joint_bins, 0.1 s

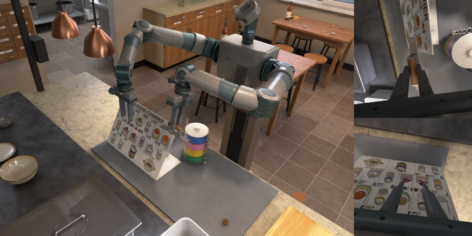R joints 112 32 -123 81 -68 73 39, 704 -259 250, 0 0 -100, 1 -100 0, 49. L joints 98 19 -84 95 -94 95 -15, 654 36 327, 22 1 -98, -98 1 -22, 19. Torso joints 820. Base. Camera 1393 709 1102, -60 -54 -59, -69 72 4

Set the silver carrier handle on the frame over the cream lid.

128 128 128 128 128 128 128 97 130 129 130 139 132 130 138 18 128 128 128 128
